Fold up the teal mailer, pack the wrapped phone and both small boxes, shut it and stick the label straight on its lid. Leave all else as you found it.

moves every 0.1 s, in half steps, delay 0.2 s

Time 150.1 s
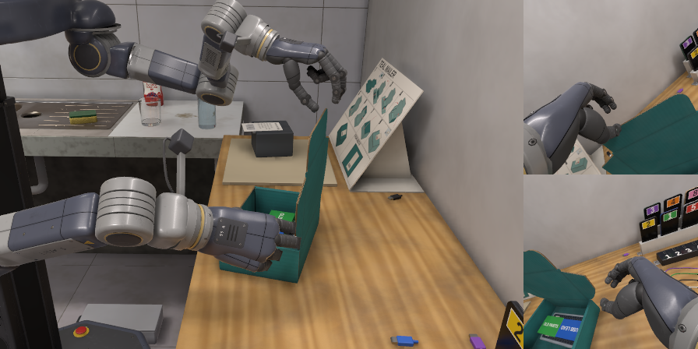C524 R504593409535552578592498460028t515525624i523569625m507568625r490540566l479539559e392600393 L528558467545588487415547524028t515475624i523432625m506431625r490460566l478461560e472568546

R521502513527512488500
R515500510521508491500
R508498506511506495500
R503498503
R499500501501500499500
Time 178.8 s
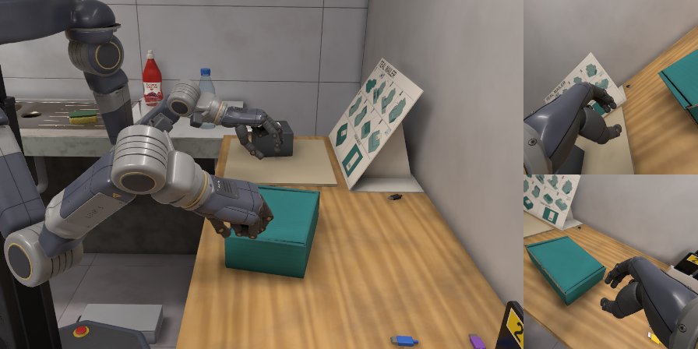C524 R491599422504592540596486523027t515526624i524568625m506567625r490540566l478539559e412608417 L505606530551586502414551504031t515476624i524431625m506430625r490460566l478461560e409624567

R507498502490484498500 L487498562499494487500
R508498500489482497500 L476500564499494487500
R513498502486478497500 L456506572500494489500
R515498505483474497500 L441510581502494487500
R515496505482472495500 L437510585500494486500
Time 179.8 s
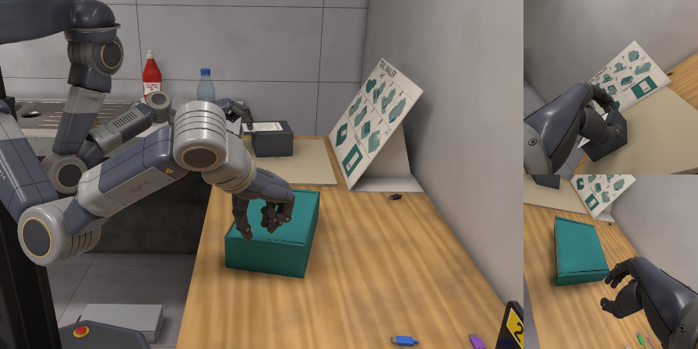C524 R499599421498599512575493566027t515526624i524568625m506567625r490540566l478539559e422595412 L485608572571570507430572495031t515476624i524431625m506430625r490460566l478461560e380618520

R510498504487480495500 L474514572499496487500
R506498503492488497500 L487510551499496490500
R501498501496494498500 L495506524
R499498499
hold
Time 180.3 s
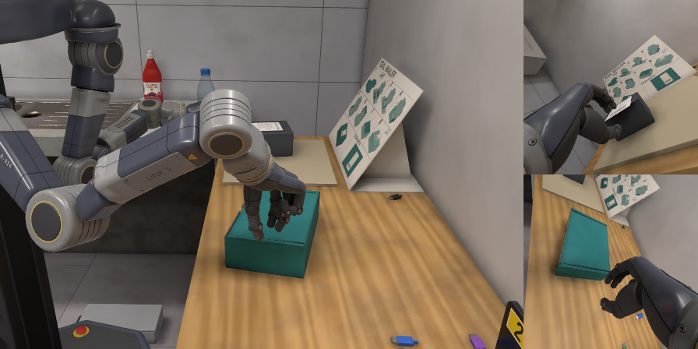C524 R503599422500600500561500579027t515526624i524568625m506567625r490540566l478539559e427589411 L478611591578561511439579492031t515476624i524431625m506430625r490460566l478461560e387621522

hold
hold
hold
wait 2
L516502502t500495500i500505500m500505500
L532504505
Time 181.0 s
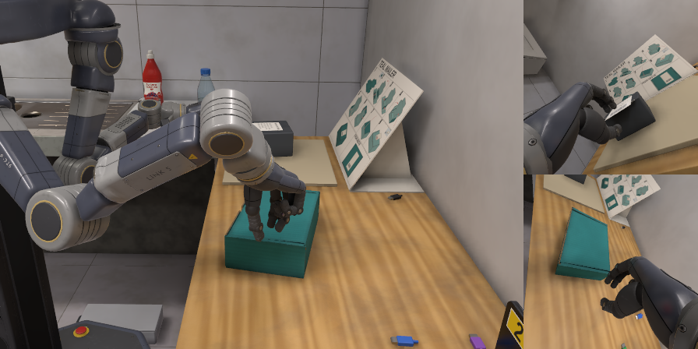C524 R503598422500600500561500579027t515526624i524568625m506567625r490540566l478539559e427588411 L478611591578561511439579492031t515476624i524431625m506430625r490460566l478461560e387621522

L537502507t500495500i500506500m500505500
L530500505t500495500i500506500m500505500
L521498502i500506500m500505500
L514498503t500496500i500506500m500505500
L508500503t500496500i500506500m500505500
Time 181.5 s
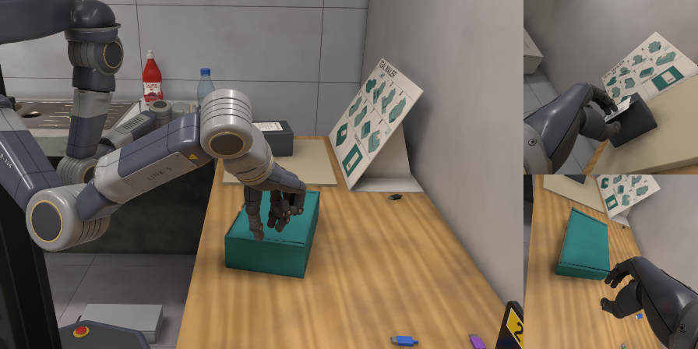C524 R503598422500600500561500579027t515526624i524568625m506567625r490540566l478539559e427588411 L486612592578562510439579492017t515469624i524438626m506437625r490460566l478461560e388623527

L504500502t500495500i500506500m500505500
L503498500t500495500i500506500m500505500
Lt500495500i500500499m500505500
L501500501t500494500m500505500
L501500501t500494498i499505499m500502499
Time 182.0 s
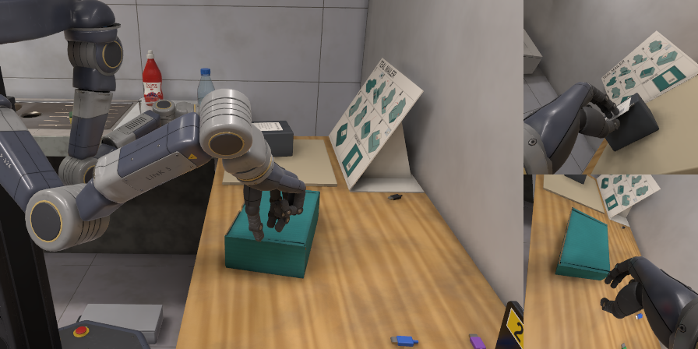C524 R502598422500600500561500579027t515526624i524568625m506567625r490540566l478539559e427588411 L488611592578561511439579492006t515465625i524446626m506444626r490460566l478461560e388623530

L501498501t500490497i499507499m500503498r500499498l501500498
L503498500
L501494501t501491497i499506498m499504498r500500497l501500497
L501490501t501490497i498506498r500500497
L503480500t501490496i498508497m500504498l500500498
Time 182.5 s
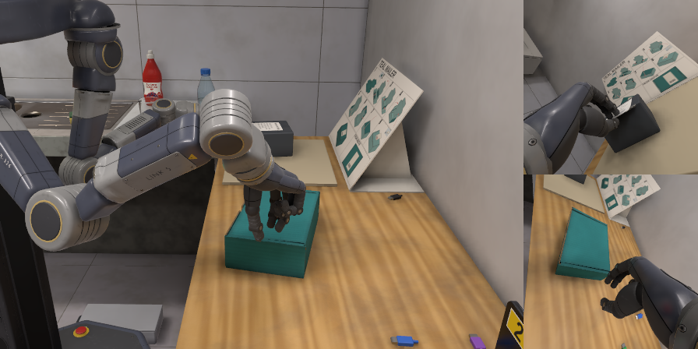C524 R503598422500600500561500579027t515526624i524568625m506567625r490540566l478539559e427588411 L488610592578561511439579492001t515463625i524447626m507446625r490459564l479461558e388623530

L503468500t501490497i498508497r500499498l500499498
L504456502t501490496i498509496m500504498r500499498
L507446502t501489496r499499498l500499498
L507438502t501488496m499505498r499499498
L507442502t502487495i497508497m499506497r500499498l500499498
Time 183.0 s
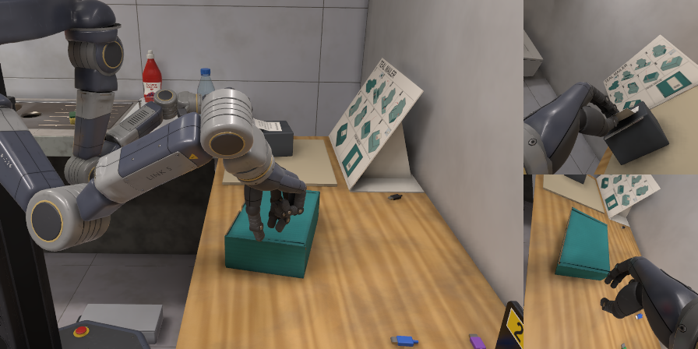C524 R503598422500600500561500579027t515526624i524568625m506567625r490540566l478539559e427588411 L490602593578562510439579492000t515460623i524450625m507447624r490459561l479460555e390625534

L504464502
Lt502485494i497510496m499507496r500499498l500499498
hold
Lt503483493i497511495m500508496r499499498
L500496497
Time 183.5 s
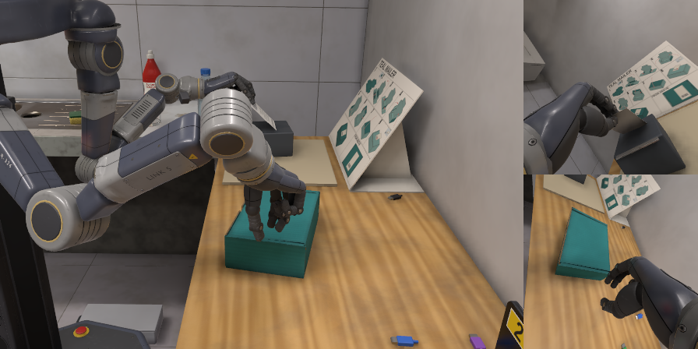C524 R503598422500600500561500579027t515526624i524568625m506567625r490540566l478539559e427588411 L491593593578562511439579492000t515459623i523450625m506447624r490458558l478459552e394626541

L517486481
L539476460500502500500
L554468443
L561462434500502500500
L564460431500504500500
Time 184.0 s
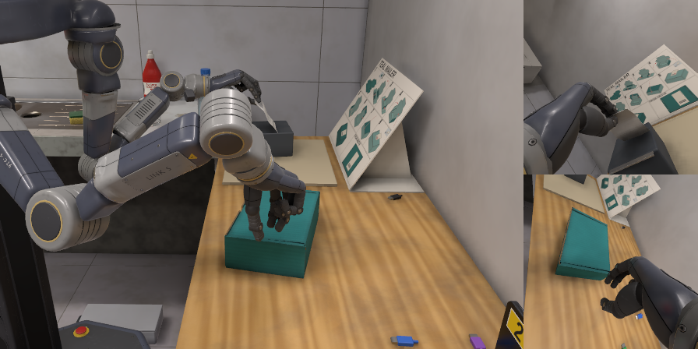C524 R503598422500600500561500579027t515526624i524568625m506567625r490540566l478539559e427588411 L497589587578562510439579492000t515459623i523450625m507448624r489457557l478458552e394626544

L563460429500504500500
L554464424500504500500
L544468416500506500500e554490542
L529474409499506501500e546490528
L512482403499506501500
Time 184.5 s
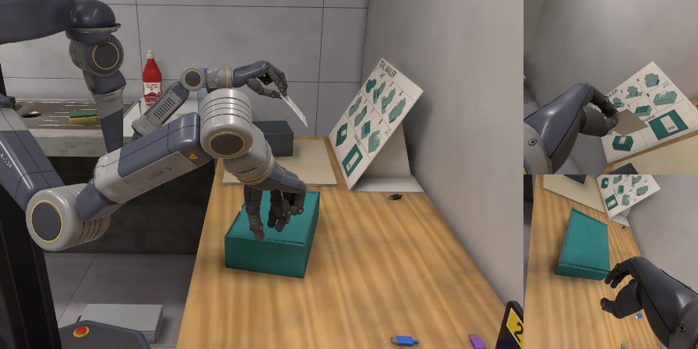C524 R503598422500600500561500579027t515526624i524568625m506567625r490540566l478539559e427588411 L513580569578562507438578495000t515459623i523450625m507448624r489457557l478458552e405626557

L502486398500508500500
L500488398500508500500
L494492398500506500500
L487498399499506501500
L474504403497508497500
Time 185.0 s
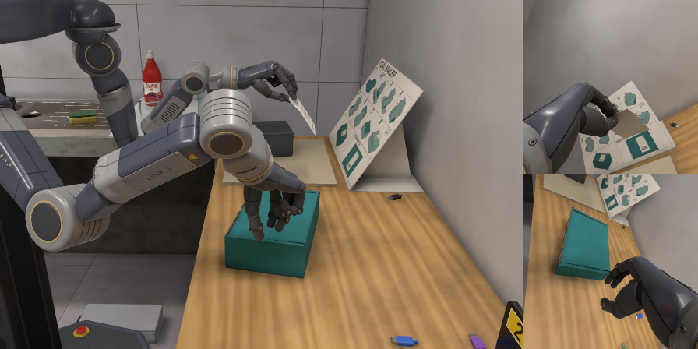C524 R503598422500600500561500579027t515526624i524568625m506567625r490540566l478539559e427588411 L517575539578563502437578499000t515459623i523450625m507448624r489457557l478458552e416624560

L463510409497508494500i498512495r500500499l500500499
L453518410497506494500
L450522412496506493500
L454524411496506493500
L460524408496506493500e496502493
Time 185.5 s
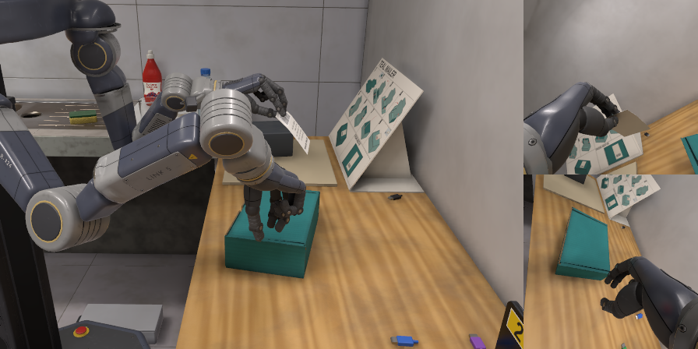C524 R503598422500600500561500579027t515526624i524568625m506567625r490540566l478539559e427588411 L509578512580560495440580501000t515459623i525451625m507447625r490457556l478458551e415625554

L474524406496506493500e519498493
L487524405496506493500e536494488
L497528404496506493500e547490483
L502532404495506491500
L504540408494506494500
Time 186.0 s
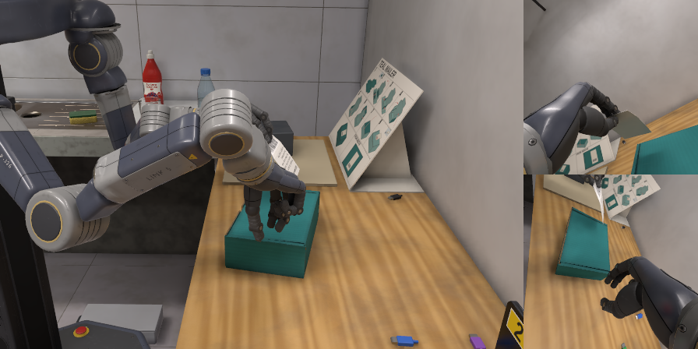C524 R503598422500600500561500579027t515526624i524568625m506567625r490540566l478539559e427588411 L502584488583555489445583501000t515459623i525451625m507447625r490457556l478458551e415625551

L499552418496506496500
L484570446496504496500
L470582474
L466572494
L473550504500502500500
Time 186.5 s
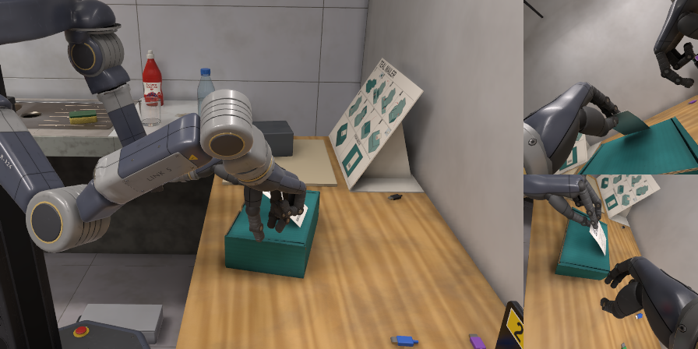C524 R503599421500600500561500579027t515526624i524568625m506567625r490540566l478539559e427588411 L500600465585549483450587500000t515459623i525451625m507447625r490457556l478458551e423623546

L484526507
hold
Lt504483493
Li494511494
hold
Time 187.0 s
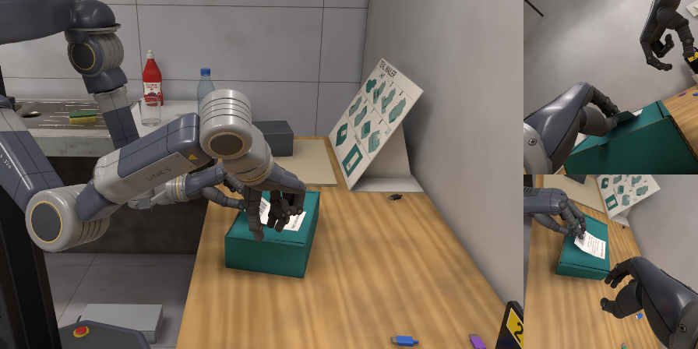C524 R503599421500600500561500579027t515526624i524568625m506567625r490540566l478539559e427588411 L496609465585549482450587500000t515459623i525451625m507447625r490457556l478458551e416625548

hold
hold
L500498506
Li501513494
hold
hold
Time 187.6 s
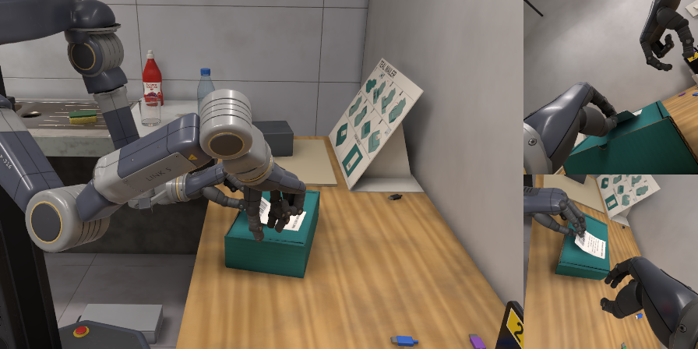C524 R503598421500600500561500579027t515526624i524568625m506567625r490540566l478539559e427588411 L496609465585549482450587500000t515460623i519450625m507448625r490457556l478458551e416625548

Lt502483493i495510495
L497496500500498500500
L497492500500494500500
L499494501500494500500
L500500503500494500500
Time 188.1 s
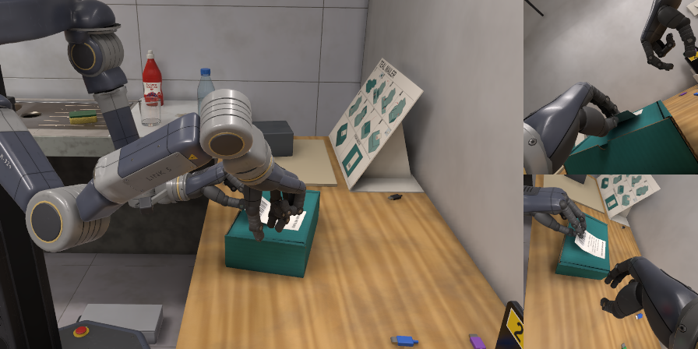C524 R503599421500600500561500579027t515526624i524568625m506567625r490540566l478539559e427588411 L496609465585549483450587500000t515460624i524451624m507448625r490457556l478458551e416625548

hold
hold
L499500501
hold
hold
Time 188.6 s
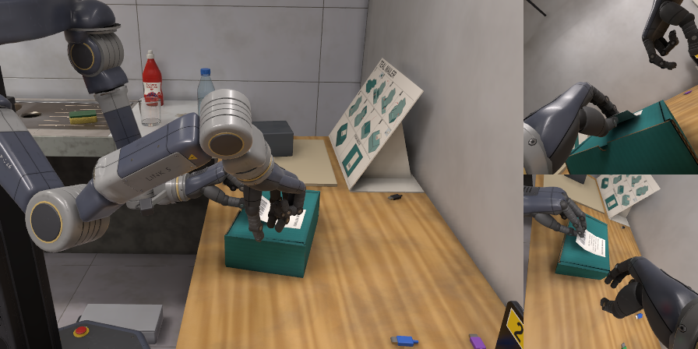C524 R503598421500600500561500579027t515526624i524568625m506567625r490540566l478539559e427588411 L496609465586549487450587498000t515460624i523451624m507448625r490457556l478458551e418624546

hold
hold
hold
hold
R508500528500498500500
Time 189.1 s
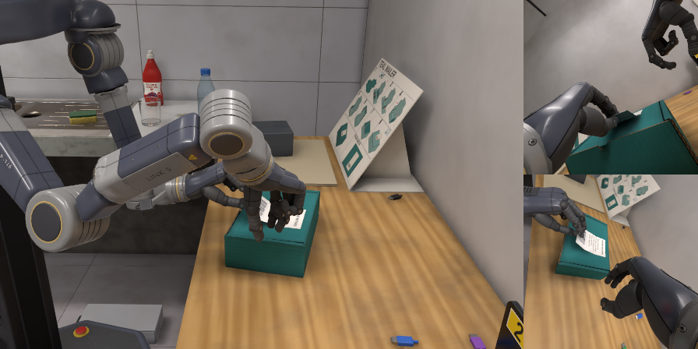C524 R503598421500600500561500579027t515526624i524568625m506567625r490540566l478539559e427588411 L496609465586549487450587498000t515460624i523451624m507448625r490457556l478458551e418624546

R518504554500494500500
R525506573499490501500
R528504581499490499500 L499500501
R530506587499490499500
R532506586500490500500
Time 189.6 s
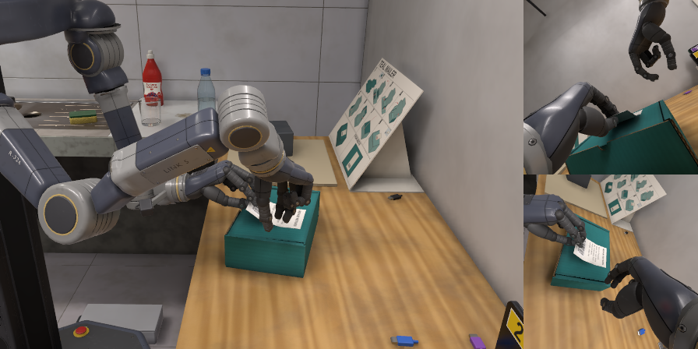C524 R507600433499600500557500582027t515526624i524568625m506567625r490540566l478539559e430588415 L496609465586549487450587498000t515460624i523451624m507448625r490457556l478458551e418624546

R531506584500490500500
R529508583501490499500
R525522576501492499500
R521538563500494500500
R512544536499496499500
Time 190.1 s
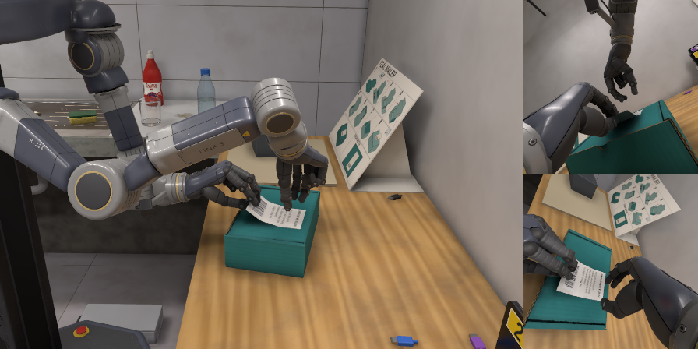C524 R516602456500600500549500587027t515526624i524568625m506567625r490540566l478539559e437584426 L496609465586549487450587498000t515460624i523451624m507448625r490457556l478458551e418624546

R503542511
R497534500 L497498500
R496520498
R492500497
R483490491m500501501
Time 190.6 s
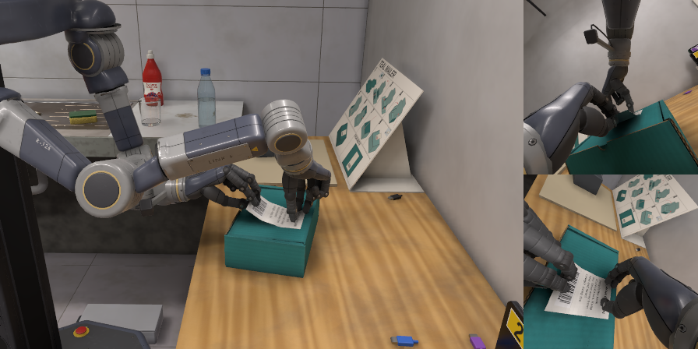C524 R518612463500600500547500588026t515526624i523568625m506567625r490540566l478539559e437586432 L496609465586549487450587498000t515460624i523451625m507448625r490457556l478458551e418624546

R468490484
R457496481
R468510486
R487514495
R501502499
